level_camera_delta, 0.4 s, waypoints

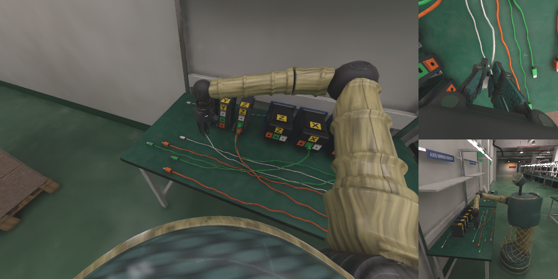R -28 548 577, -1 100 3, -86 1 -52, 12. Base. Head -8 47. Camera 679, 0 73 68, 100 0 0

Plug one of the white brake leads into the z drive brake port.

R573475503499558499488 B500500500
